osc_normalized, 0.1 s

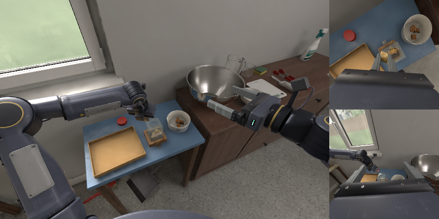R 389 -167 427, 74 66 -16, 65 -75 -8, 110. L 531 101 169, 33 -5 -94, -17 -98 0, 18. Base. Camera 53 1 707, 71 1 -71, 2 -100 0

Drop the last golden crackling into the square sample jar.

[0.000, 0.000, 0.000, 0.000, 0.000, 0.000, -1.00, 0.000, -0.065, -0.023, -0.005, 0.002, -0.004, 0.84, 0.000, 0.000, 0.000]
